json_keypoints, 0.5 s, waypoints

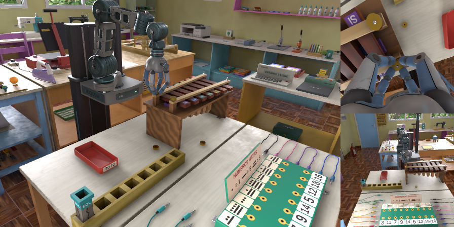R 502 -71 257, 0 0 -100, -94 -35 0, 21, tips 0 -19 157, 20 0 157, 0 21 156, -20 0 157. Base. Camera 1201 -845 642, -56 71 -44, 77 64 5
{"arm": {"points": [501.3, -70.3, 376.8, 520.9, -63.5, 256.8, 482.6, -77.9, 256.7], "thumb": [0.0, -19.3, 157.2], "index": [19.7, 0.0, 157.0], "middle": [0.0, 20.7, 156.4], "ring": [-20.3, 0.0, 156.7]}, "base": [0.0, 0.0, 0.000]}

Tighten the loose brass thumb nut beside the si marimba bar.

{"arm": {"points": [501.3, -70.8, 377.5, 510.6, -44.5, 257.5, 491.3, -96.8, 257.5], "thumb": [0.0, -27.7, 156.8], "index": [27.1, 0.0, 156.6], "middle": [0.0, 28.5, 156.8], "ring": [-28.2, 0.0, 157.1]}}
